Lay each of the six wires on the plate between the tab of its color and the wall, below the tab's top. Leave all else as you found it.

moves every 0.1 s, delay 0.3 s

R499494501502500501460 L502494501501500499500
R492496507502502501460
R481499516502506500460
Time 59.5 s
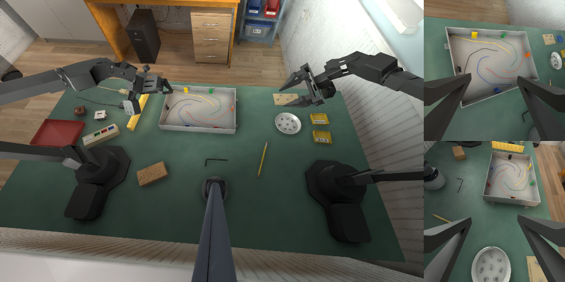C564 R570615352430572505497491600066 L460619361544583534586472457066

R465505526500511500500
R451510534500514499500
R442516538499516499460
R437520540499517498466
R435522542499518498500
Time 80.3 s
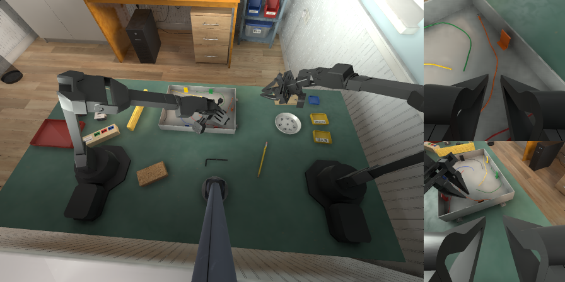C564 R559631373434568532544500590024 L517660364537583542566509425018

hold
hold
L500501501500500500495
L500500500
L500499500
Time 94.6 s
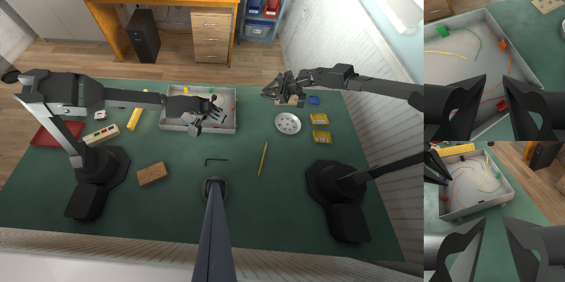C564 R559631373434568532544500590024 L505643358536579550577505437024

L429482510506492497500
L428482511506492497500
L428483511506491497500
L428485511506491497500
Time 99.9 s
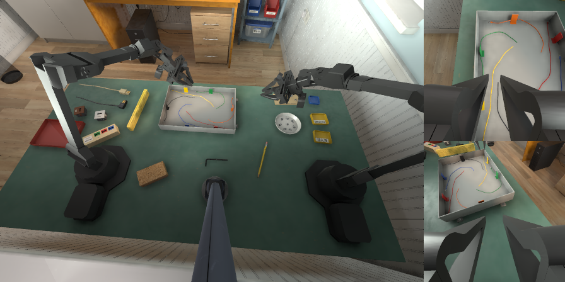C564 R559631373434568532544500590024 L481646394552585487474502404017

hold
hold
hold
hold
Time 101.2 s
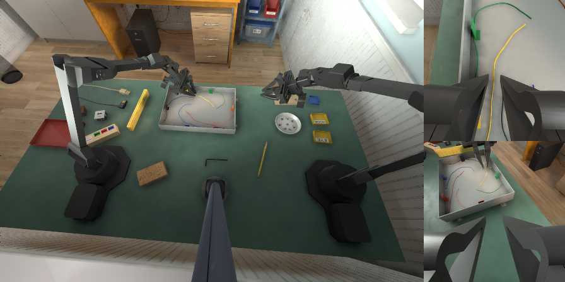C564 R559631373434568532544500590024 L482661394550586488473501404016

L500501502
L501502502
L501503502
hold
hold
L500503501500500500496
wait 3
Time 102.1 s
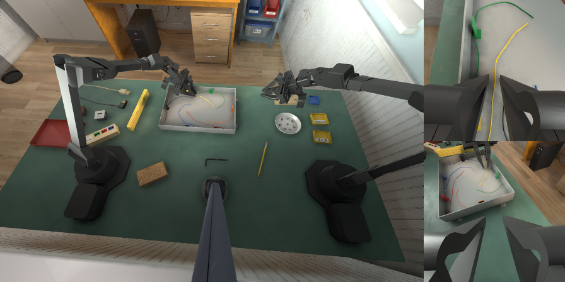C564 R559631373434568532544500590024 L482661395550586488474502404015

hold
hold
L500503501501500500493
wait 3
L500500501
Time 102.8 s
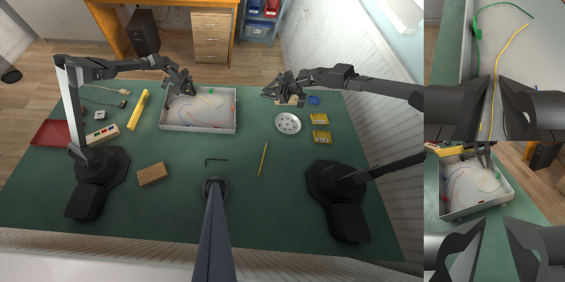C564 R559631373434568532544500590024 L483661395551585488474502403008

L501494503
L502485504502500499500
L502474505
L503468506503500498500
L504468507
hold
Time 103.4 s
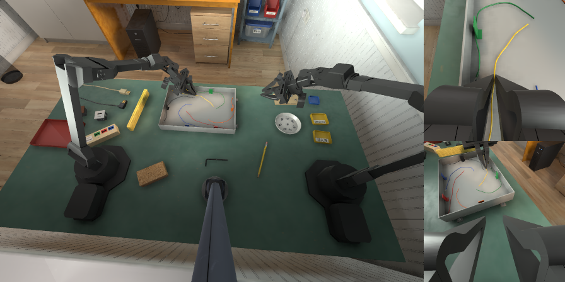C564 R559631373434568532544500590024 L482661395550586488474501403002

L504474507505500497500
hold
L504477506505500497515
L503479505
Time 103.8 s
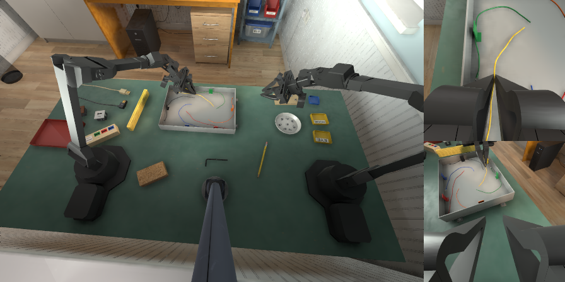C564 R559631373434568532544500590024 L482658394550586487474500403002

L503488503504500498500
L502502501502500499500
L502509499
L502509498
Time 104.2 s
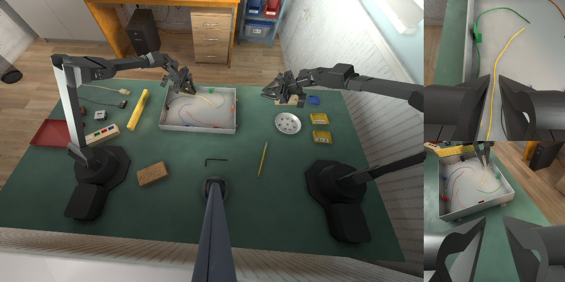C564 R559631373434568532544500590024 L482658395550586487474501403017

hold
hold
hold
hold
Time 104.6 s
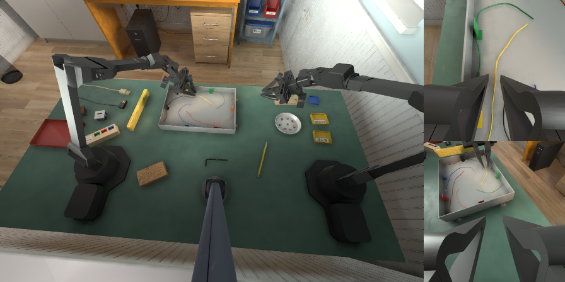C564 R559631373434568532544500590024 L482661395550586488474502403017

L503499499500500500495
hold
hold
hold
L503499499500501500493
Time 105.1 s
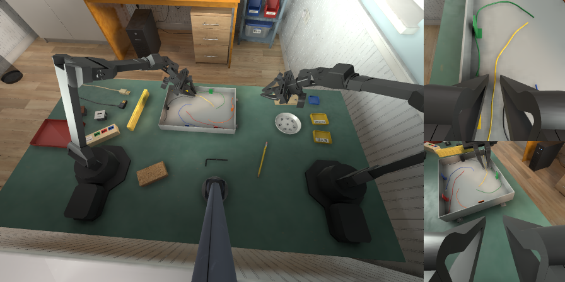C564 R559631373434568532544500590024 L482661395550586488474502403013

hold
hold
hold
L503496500501501500500
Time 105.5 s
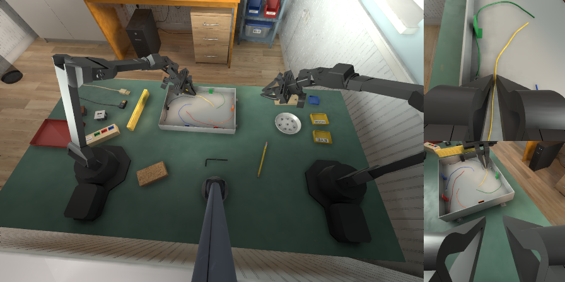C564 R559631373434568532544500590024 L482661395550586488474502403003

L503491502501500499500
L503482504502500499500
L504469505503500499500
L505463506504500498500
L506463507505501497497
hold
L506474506505501497505
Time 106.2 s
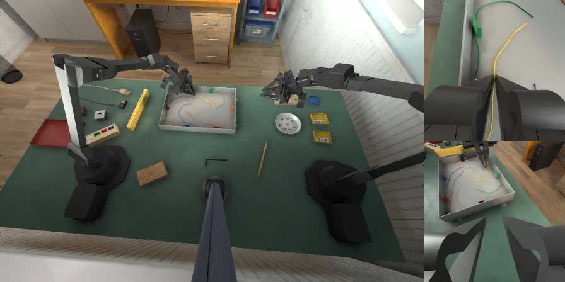C564 R559631373434568532544500590024 L482659395549586487475500403002

hold
hold
L506477504504500497500
hold
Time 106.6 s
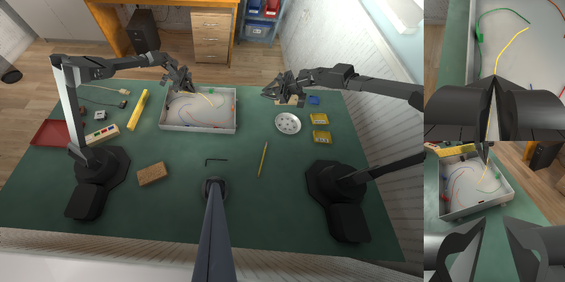C564 R559631373434568532544500590024 L482657395549586488474501403002

hold
L504491502503500497514
L503502499502500498500
L503509497
L502512497500500499500
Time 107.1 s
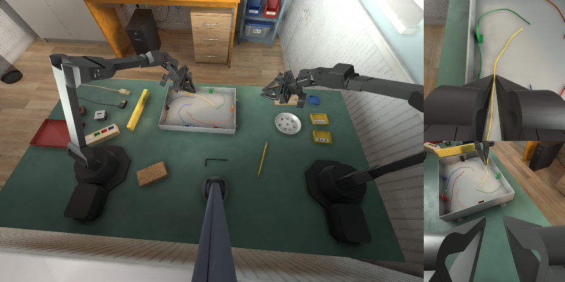C564 R559631373434568532544500590024 L482657395549586487474501403004

L502509497
hold
hold
hold
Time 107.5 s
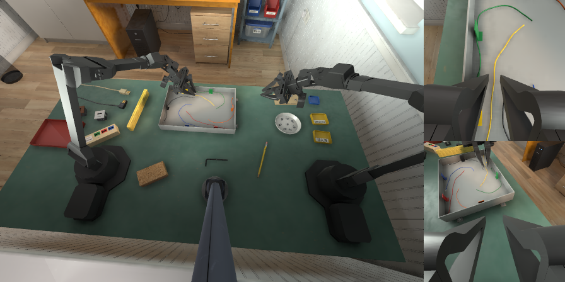C564 R559631373434568532544500590024 L482660395550586488474502403016

hold
L502499499501500500497
hold
L502499499
hold
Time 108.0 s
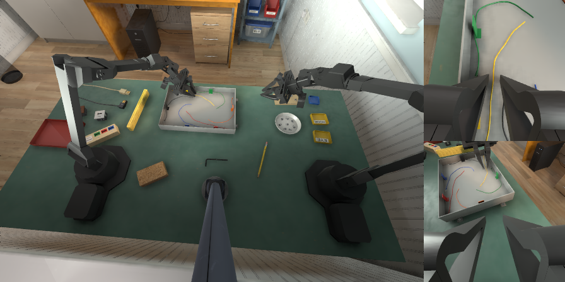C564 R559631373434568532544500590024 L482661395550586488474502403015

hold
hold
hold
L502499499500501500495
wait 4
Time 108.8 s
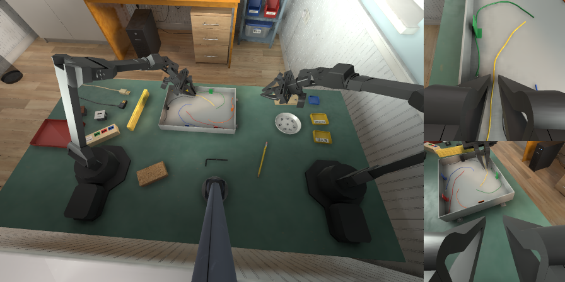C564 R559631373434568532544500590024 L482661395550586488474502403009

hold
hold
L502499499500501500503
L502499499500501500503
L502499500501500500497
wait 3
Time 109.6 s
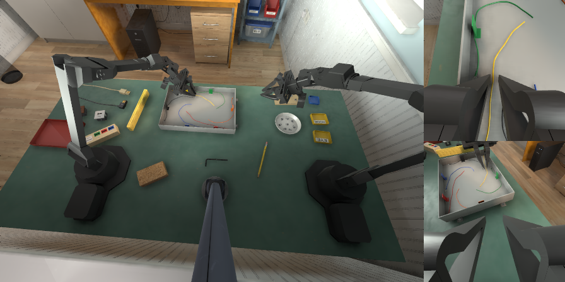C564 R559631373434568532544500590024 L482661394550586488474501403008

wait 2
L502499499501501500503
L502499499501501500503
L502499499501500500503
L502499499501500500503
L502499499501500500497
hold
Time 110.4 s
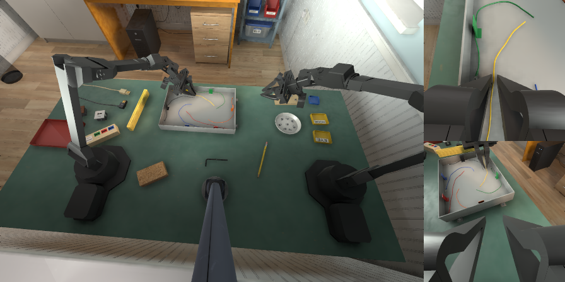C564 R559631373434568532544500590024 L482661395550586488474502403009

hold
hold
L502496500
L502491502501500499500
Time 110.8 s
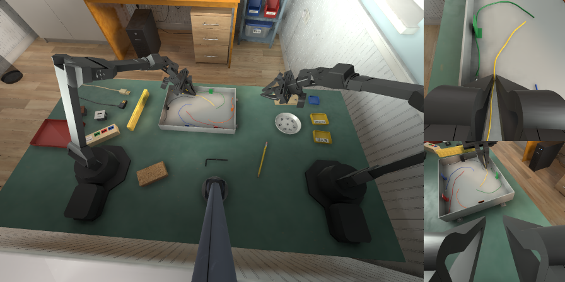C564 R559631373434568532544500590024 L482661395550586488475502403003

L503482504502500499500
L503470506503500499500
L504464507504500498500
L505464508
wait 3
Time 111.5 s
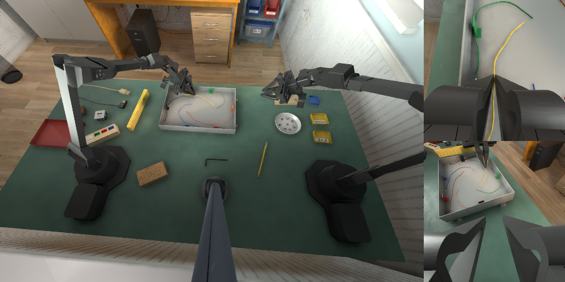C564 R559631373434568532544500590024 L482659395549586487475500403002

L500470507506503497500
L495462508509506496500
L491450511514510494500
L489445516517512492500
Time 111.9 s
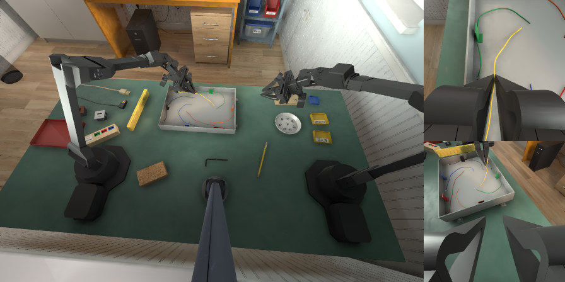C564 R559631373434568532544500590024 L482657395549586487474501403002

L490455526516511493500
L494470534513509495500
L500484539
L504500535
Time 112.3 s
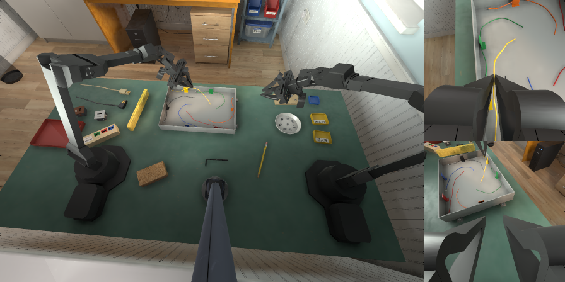C564 R559631373434568532544500590024 L479648398552585492462514409002

L509512519
L512516505501501499500
L512511499
hold
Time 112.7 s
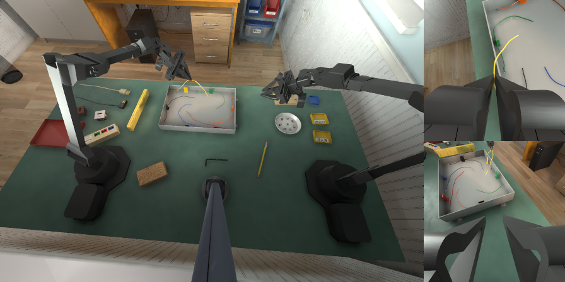C564 R559631373434568532544500590024 L478647408553585495459520411002

hold
hold
hold
hold
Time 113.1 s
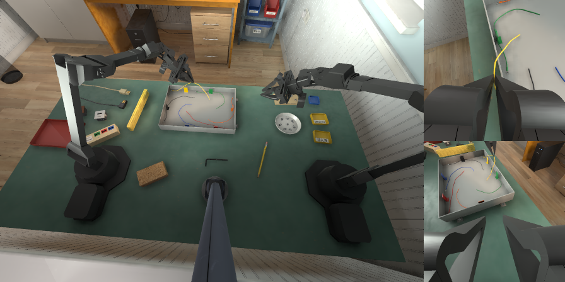C564 R559631373434568532544500590024 L481651407553585494458520412002

L503489494502500498500
L505484488503500497500
L506482483504500497500
L508480482
L507493485504500497500
L506506488502498498500
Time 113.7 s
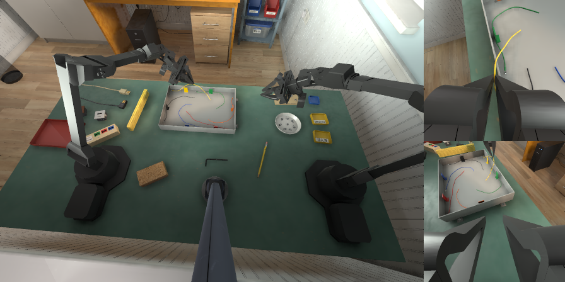C564 R559631373434568532544500590024 L480653405553585494458519411002

L505505493503493497500
L505499496504488497500
L504494497504486497500
L503489499504486496500
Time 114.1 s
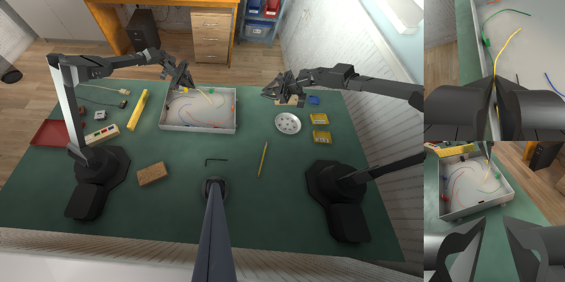C564 R559631373434568532544500590024 L482656400553584495459521411002

hold
L502486502504495497500
hold
hold
